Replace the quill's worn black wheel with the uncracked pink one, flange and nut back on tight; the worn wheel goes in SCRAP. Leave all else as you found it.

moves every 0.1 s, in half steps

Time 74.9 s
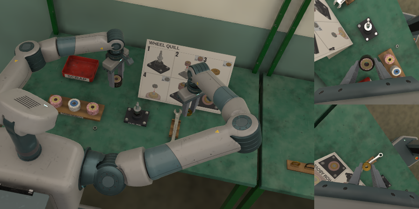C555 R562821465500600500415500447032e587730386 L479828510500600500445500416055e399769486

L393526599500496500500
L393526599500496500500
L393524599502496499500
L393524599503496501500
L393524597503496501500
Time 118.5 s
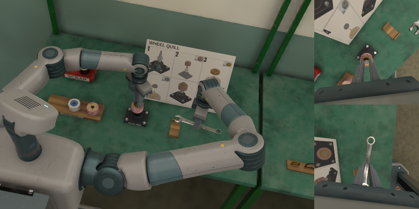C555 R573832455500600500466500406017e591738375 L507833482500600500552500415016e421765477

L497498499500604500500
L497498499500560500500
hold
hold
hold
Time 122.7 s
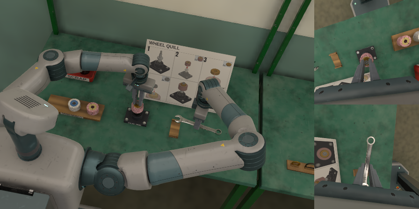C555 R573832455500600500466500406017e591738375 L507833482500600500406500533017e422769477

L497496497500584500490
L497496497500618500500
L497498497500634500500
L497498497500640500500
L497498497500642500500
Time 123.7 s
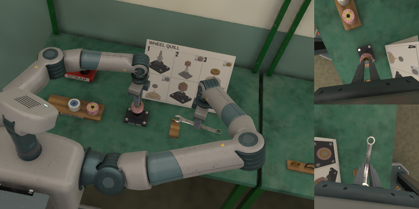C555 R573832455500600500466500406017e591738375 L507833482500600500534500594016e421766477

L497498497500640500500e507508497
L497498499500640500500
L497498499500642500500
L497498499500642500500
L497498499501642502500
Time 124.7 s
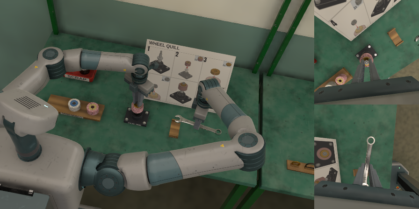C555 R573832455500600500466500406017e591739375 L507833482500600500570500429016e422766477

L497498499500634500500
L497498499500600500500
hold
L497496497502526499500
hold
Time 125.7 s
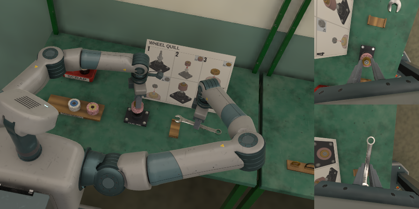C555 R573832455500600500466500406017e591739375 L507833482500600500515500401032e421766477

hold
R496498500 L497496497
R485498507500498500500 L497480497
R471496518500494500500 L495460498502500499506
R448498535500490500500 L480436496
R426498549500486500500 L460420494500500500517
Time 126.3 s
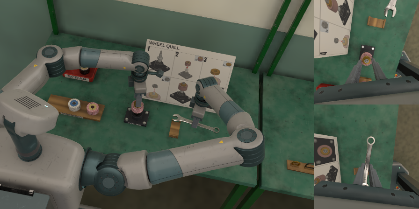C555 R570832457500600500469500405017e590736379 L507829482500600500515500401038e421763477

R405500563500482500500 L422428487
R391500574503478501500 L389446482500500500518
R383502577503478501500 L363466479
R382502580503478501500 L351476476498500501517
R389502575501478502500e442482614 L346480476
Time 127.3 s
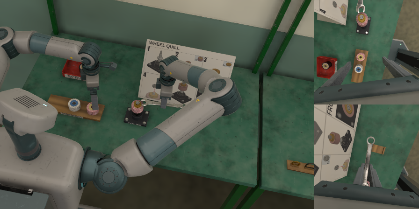C555 R536833482500600500492500400017e572725416 L458815476501600501515501401123e374757490

L391488482
R497498499500500500500 L418492484
L451494489
hold
L489498496
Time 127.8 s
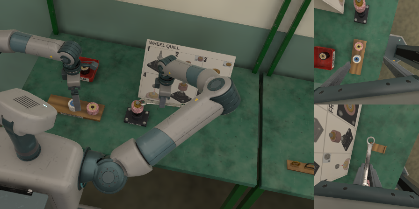C555 R535833483499600501493501400017e572725416 L443814474500600500515500401128e360757490

hold
hold
R486496493
R475496489499502498500
R466496489
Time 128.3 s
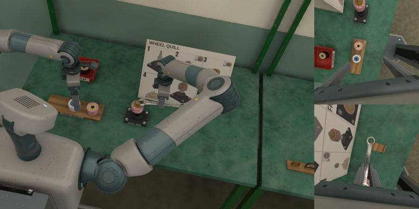C555 R533834482500600500492500400017e571724417 L442814473500600500515500401128e359757490

R466496487499504498500
R471496480498516501500
R480496472498530501500
R486496465500544500500
R486496460501550502500
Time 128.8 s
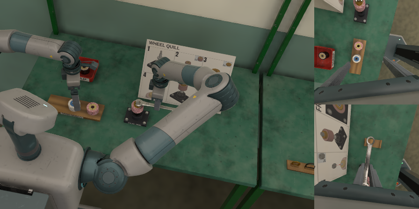C555 R529833478501600500477500403017e569722417 L442814473500600500515500401128e360757490

R484496459501552502500
R481496458499552503500
R477496460499552503500
R476498461499554503500e498490495
R472498462499554503500e495490498
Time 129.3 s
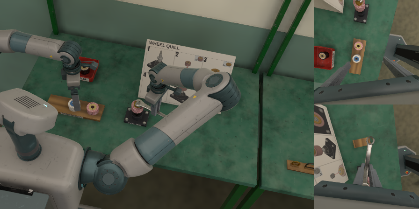C555 R527833471501600501445501416017e569718415 L442814473500600500515500401128e359757490

R471498465499554503500e494490501
R467498467499554503500e489488505
R465498467499554503500
R464498470499554503500
R461498472499554503500e493500510
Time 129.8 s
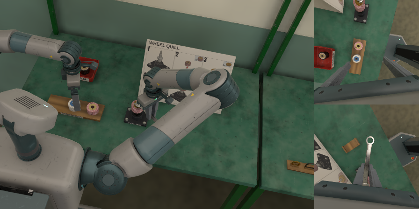C555 R522833465501600500420501440017e567714415 L442814473500600500515500401128e359757490

R460498474499554503500e501512508
R457498478499554503500e500512511
R456498480500554504500e493506514
R455498483500554504500e494508516
R452498487500556504500e498516519
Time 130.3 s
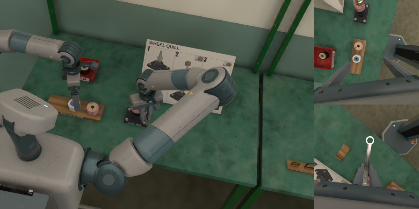C555 R515833461502600500405501470017e565714417 L442814473500600500515500401128e359757490

R451498489500556504500e498516519
R451498494502556504500e487508524
R450500496502556504500e479502527
R449500499502556504500e484508527
R451500503502554504500e492518526
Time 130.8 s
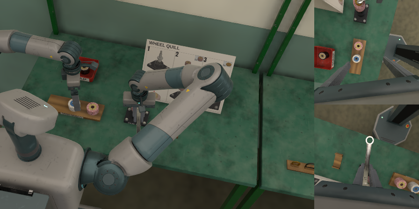C555 R508833459502600499400502504017e563714421 L442814473500600500515500401128e359757490

R462498504502540504500e498522521
R473500503502526504500
hold
hold
hold
hold
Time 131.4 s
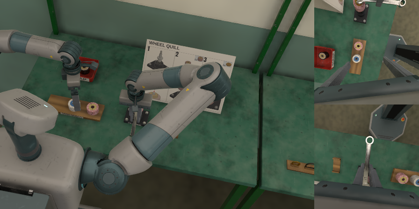C555 R505833459502600499401502516017e562716423 L442814473500600500515500401128e359757490

R499498503502494504500
R506498499502484504500
R510498489502482504500
R513498476
R511496462
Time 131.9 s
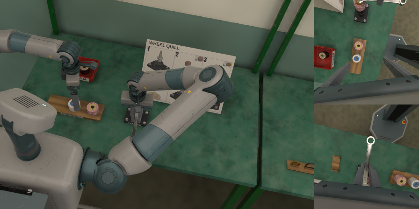C555 R506833459500600500400500509017e565717420 L442814474500600500515500401128e359757490

R512490453
R515474445
R526462446499502498500
R554464473
R584478506499506498500e549522429
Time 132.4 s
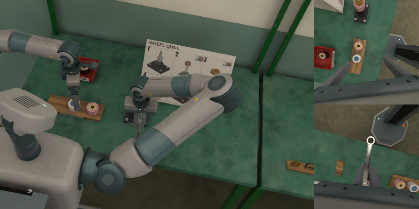C555 R511829450500600501400500508017e571716410 L442814473500600500515500401128e359757490

R606494535
R619504554500508500500
R622506561499508498500
R621508564499508498500
R620512562501508497500
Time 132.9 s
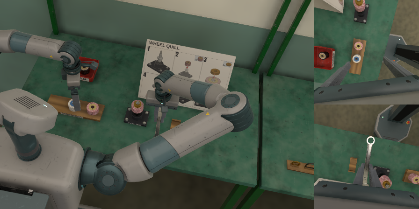C555 R533829459499600499401499513017e580723399 L442814473500600500515500401128e359757490

R615524560501508497500e520540495
R599550549
R577582540501504497500
R548604524
R523614512502502499500e493544552
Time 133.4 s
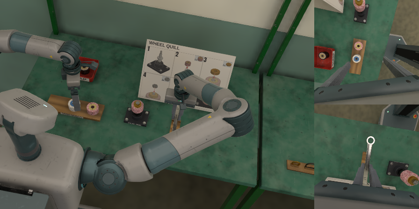C555 R552841468500600499401500517017e582731401 L442814473500600500515500401128e359757490

R506604504e484526556
R497586499e483520549
R497562499
R497546499
R499530498
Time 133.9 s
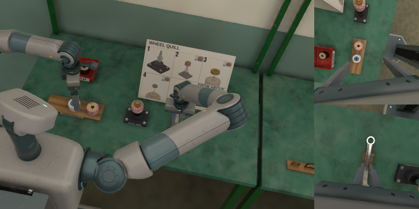C555 R553858469500600499402500517017e580736409 L442814473500600500515500401128e359757490

R497518497502500499525e488500523
R497508499
hold
hold
R499496498
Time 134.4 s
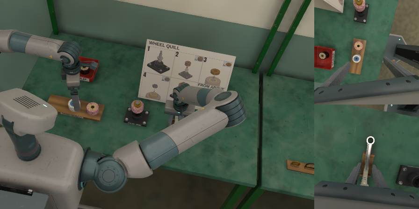C555 R553860469500600500402500517042e579736411 L442814473500600500515500401128e359757490

R499482498
R498464496
R497438497
R495418494500500500520
R495400485
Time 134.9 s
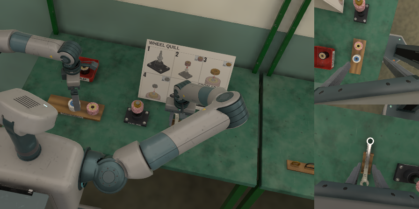C555 R553853469500600500402500518047e580732407 L442814473500600500515500401128e359757490

R493390470500500500540
R490384454498500501532
R489382441497500499530e515462416
R487388438e515468416
R488400440497500499510e512476424
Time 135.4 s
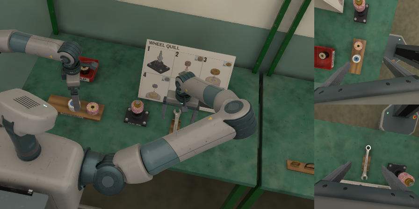C555 R552831461500600500402500517117e582723392 L442814473500600500515500401128e359757490

R489420452
R492442464
R495464478
R497482488
hold
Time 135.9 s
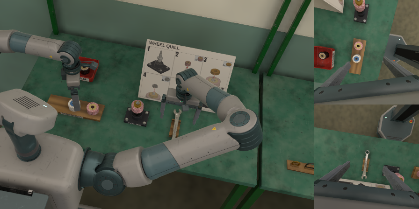C555 R551820455500600500402500517127e583721383 L442814473500600500515500401128e359757490

R497496497500500500500
R497498497
hold
hold
hold
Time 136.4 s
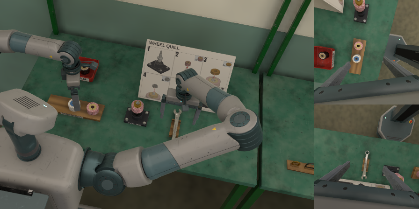C555 R551820454500600500402500517127e583721382 L442814473500600500515500401128e359757490

hold
hold
hold
hold
hold
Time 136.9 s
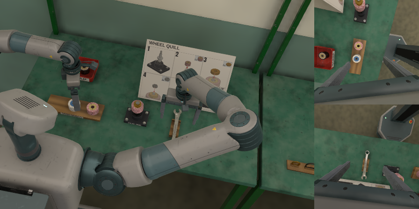C555 R551820454500600500402500517127e583721382 L442814473500600500515500401128e359757490

done
